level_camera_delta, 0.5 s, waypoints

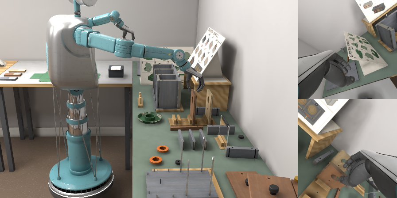R 258 586 1675, 0 100 -1, 100 0 5, 27, tips 15 26 125, 23 68 126, 6 68 126. L -149 486 2458, 0 100 0, -94 0 -34, 22, tips 15 -28 125, 21 -65 126, 4 -65 126. Base. Camera 788, 1 36 93, 100 -2 0

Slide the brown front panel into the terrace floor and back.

R500531500500500500501t500500500i500500500m500500500 L500500500500500500499t500501500i500500500m500500500 B500500500
